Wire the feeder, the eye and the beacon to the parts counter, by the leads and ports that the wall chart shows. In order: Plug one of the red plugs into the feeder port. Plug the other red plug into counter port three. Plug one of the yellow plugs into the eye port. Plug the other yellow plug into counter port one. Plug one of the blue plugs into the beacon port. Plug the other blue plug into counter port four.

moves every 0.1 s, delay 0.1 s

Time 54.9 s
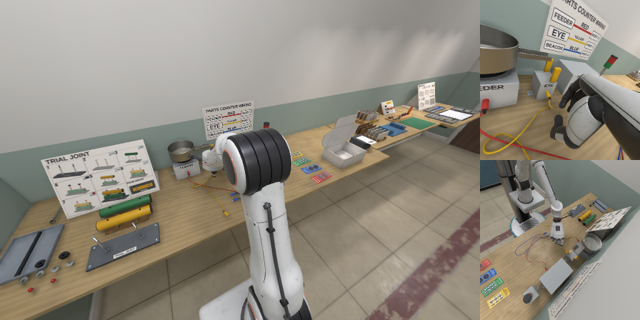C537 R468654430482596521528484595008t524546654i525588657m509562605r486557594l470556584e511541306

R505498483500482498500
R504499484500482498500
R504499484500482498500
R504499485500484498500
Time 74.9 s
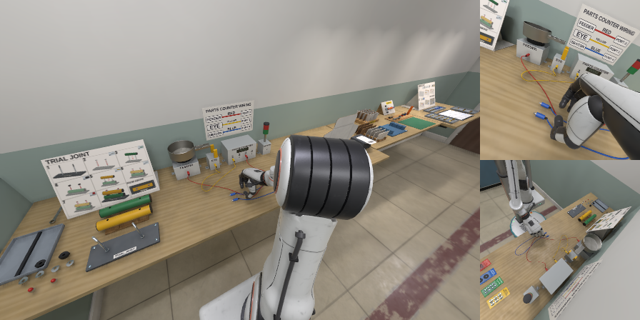C537 R507661395470595501463487592009t524545655i525588657m509562605r486557594l470555585e529535292

R500500500499499500500
hold
R500499500500500500500
hold
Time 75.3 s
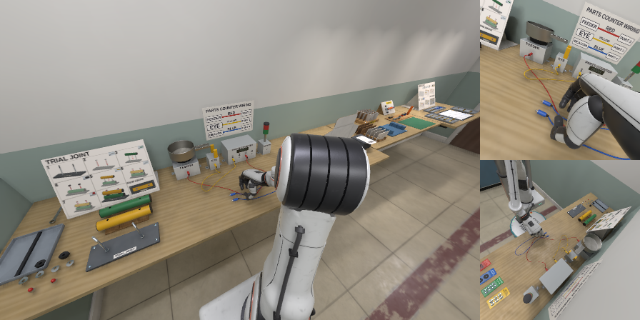C537 R507662395470595500462488592009t524545655i525588657m509562605r486557594l470555585e529535293

hold
hold
hold
R494506499499500502500
R487512498499500503500
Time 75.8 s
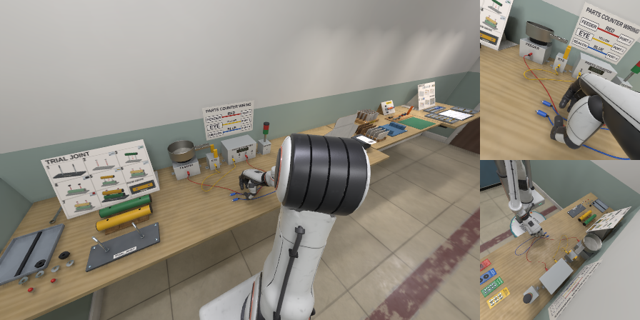C537 R506663395469595499462488592009t524545655i525588657m509562605r486557594l470555585e529536294

R483516498499499504500
R482517497498500505500
R486516497499500504500
R491514497500500502500
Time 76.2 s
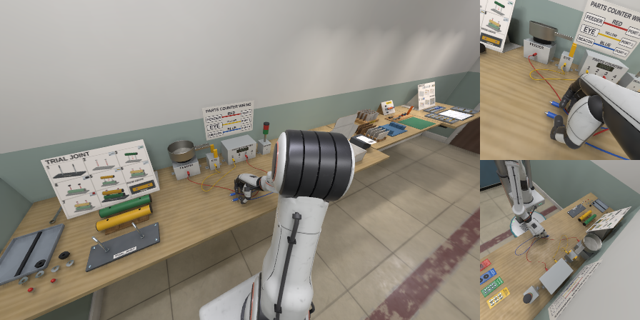C537 R498670394464593497462488592009t524545655i525588657m509562605r486557594l470555585e529538301

R495513498
R496513498
R498508498
hold
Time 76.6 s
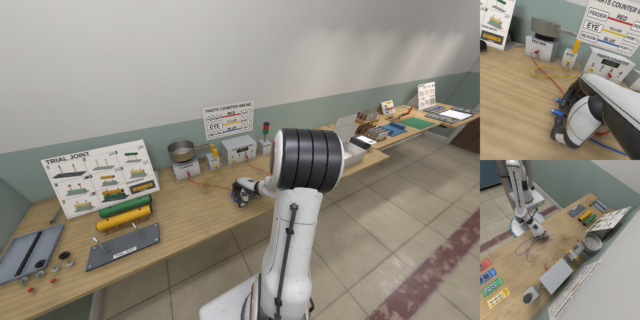C537 R496675393463593497462488592008t524545654i525588657m509562605r486557594l470555585e529539305

Rt500504500i500495500
hold
Rt500504500i500495500
Rt500503500i500495500
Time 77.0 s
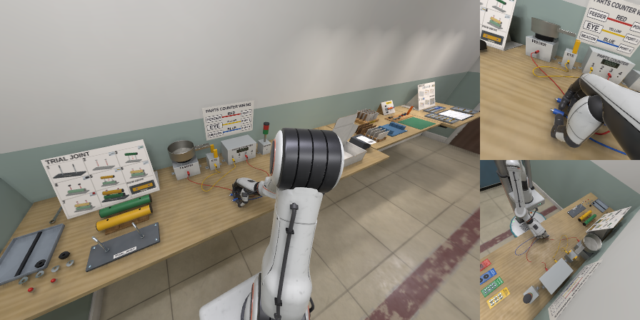C537 R496675393463593498462487592002t524549654i525584657m509562605r486557594l470555585e529539305

R500501499499500500500t500503500
Rt500503500i500495500
Rt500504500i500495500
Rt500501499i500498499
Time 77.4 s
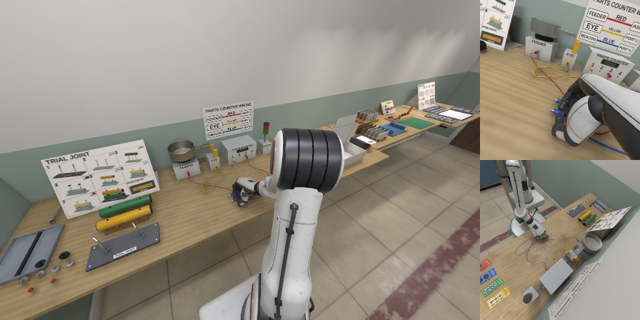C537 R496674393462593497463487592000t524551655i526580657m509562605r486557594l470555585e529539305

Rt501502498i501497498m500500498r500500498l500501498
Rt501504498i501495498m500500496r500500496l500501497
Rm500500496l500501497
Rt500505498m500500496r500501497l501500497
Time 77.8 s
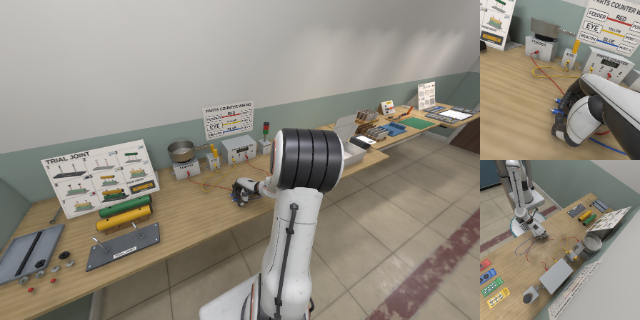C537 R496674393462593497463487592000t524551655i526579657m509562601r486557590l470556582e529539305

Rt501506498i501495498m500500497r500501497l501500497
Rt501507497i501494497m500500497r500501497l500501497
Rm500500497r499501497
hold
R500498499t501508497i501492496m500501497r500501497l501500498
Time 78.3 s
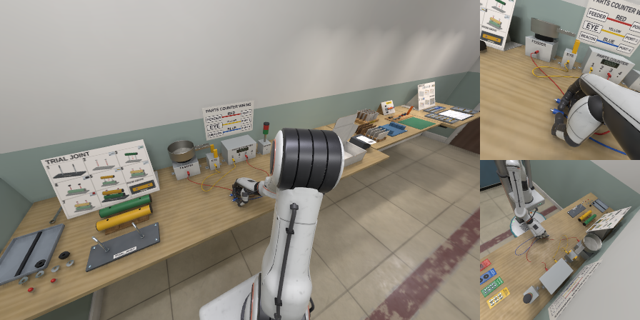C537 R496674393462593497463487592000t525552655i526579657m509562597r486558587l469557578e529539305

R500490500
R504482505501503499500t501510496i502491495m500501497r500501497l500501498
R510479512503507498500m500500497l500501498
R516479520503511497500t501511495i502490495m500500497r499501497l500501498
